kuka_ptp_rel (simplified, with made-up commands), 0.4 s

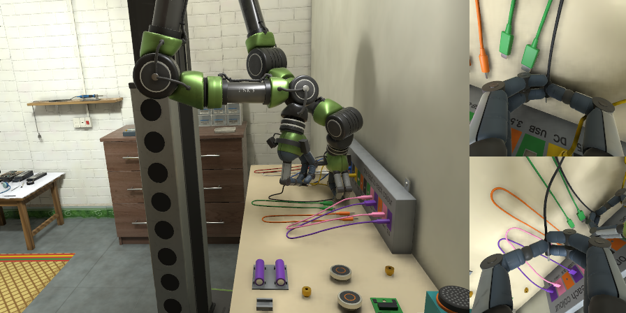R joints -17 -24 110 -18 -105 -38, 297 -174 891, 19 17 -97, 55 80 25, 0, tips 0 -8 126, 12 7 130, -12 9 130. L joints -42 14 55 -14 -94 -29, 398 -47 799, 6 -20 -98, -28 94 -21, 0, tips 0 7 125, 12 -9 130, -12 -10 130. Torso joints 801. Base. Camera 321 -1067 1225, -21 94 -27, 98 20 -5

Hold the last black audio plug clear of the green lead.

R: PTP_REL {A1 0.02, A2 -0.02, A3 -0.02, A4 0.00, A5 0.05, A6 0.00}
L: PTP_REL {A1 -0.77, A2 0.05, A3 3.32, A4 -1.13, A5 -5.61, A6 -0.27}
L: SET_thumb({thumb_x 0.0, thumb_y -0.8, thumb_z -1.4})
